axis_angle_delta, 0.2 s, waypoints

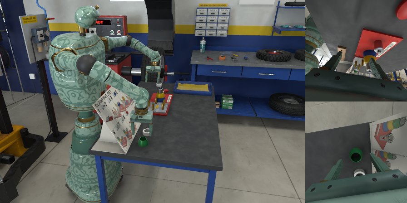R 524 -345 76, 0 -2 -100, -99 -11 1, 81. L 417 329 123, 1 -58 -82, 100 1 0, 82. Base. Camera 817 -1324 723, -21 88 -41, 97 23 -1

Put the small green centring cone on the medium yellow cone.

right position: 0.1 0.9 -3.5; rotation: -0.20 0.88 0.44 0.1
left position: 0.0 0.0 0.0; rotation: 0.12 0.84 -0.53 0.1
base: 0.0 0.0 0.0
